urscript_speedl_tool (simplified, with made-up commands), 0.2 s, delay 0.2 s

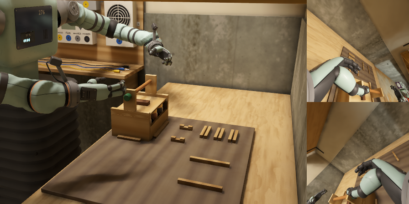R -112 245 856, 35 0 94, 92 17 -34, 45, tips 12 11 104, 20 68 105, 5 68 105. L 18 245 1204, -35 0 -94, -85 -42 32, 45, tips 12 -10 105, 20 -68 105, 6 -68 105. Base. Camera 1272, 0 33 94, 100 0 0

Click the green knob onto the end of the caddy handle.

halt
